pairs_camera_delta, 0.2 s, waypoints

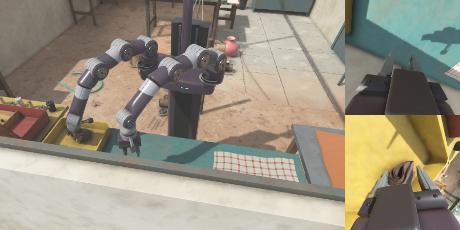R -565 112 1309, -35 41 84, -62 -78 12, 75. L -188 181 1056, -1 75 67, 98 -11 14, 44. Base. Camera 1032, 3 -73 -68

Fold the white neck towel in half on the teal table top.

R: position x=+2 y=-5 z=-18 | L: position x=+10 y=+8 z=-1 rotation rx=+0.5 ry=-9.2 rz=-8.8 | base forward=+0 left=+0 turn_left=+0.0
